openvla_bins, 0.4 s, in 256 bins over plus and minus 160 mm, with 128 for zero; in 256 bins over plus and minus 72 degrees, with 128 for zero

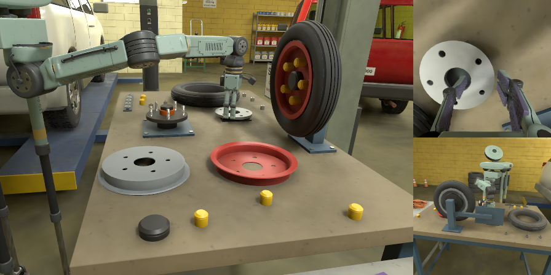R 95 -99 1172, -3 94 35, -27 33 -90, 62. Base. Camera 357, 3 -93 -35

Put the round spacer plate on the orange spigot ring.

128 129 128 128 128 128 78 128 128 128
